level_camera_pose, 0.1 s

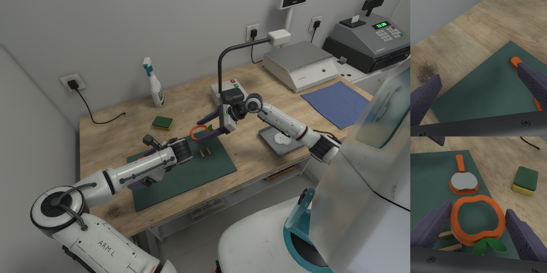R -72 637 561, -82 57 1, 2 0 100, 90. L -297 637 382, -73 66 18, 23 -1 97, 128. Base. Camera 740, -6 77 64, 100 8 0
R482659390418557501502500600090 L426659346427566518523499597128 B500500500

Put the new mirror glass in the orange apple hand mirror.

R471664385417556503504500600080 L423658340427566519525500597128
